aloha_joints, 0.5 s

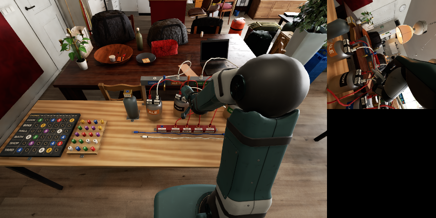R joints -3 17 132 -32 -30, 600 24 375, 49 -27 -83, 83 44 35, 1, tips 23 35 105, 18 58 107, 7 45 63. Torso joints 801. Base. Camera 17 172 949, 65 -1 -76, -1 -100 0
[-0.051, 0.293, 2.302, -0.554, -0.515, 0.01, 0.023, 0.035, 0.105, 0.018, 0.058, 0.107, 0.007, 0.045, 0.063, 0.801, 0.000, 0.000, 0.000]

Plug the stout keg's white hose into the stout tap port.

[0.116, 0.420, 2.078, -0.540, -0.765, 0.00, 0.023, 0.058, 0.091, 0.023, 0.036, 0.092, 0.007, 0.045, 0.063, 0.801, 0.000, 0.000, 0.000]
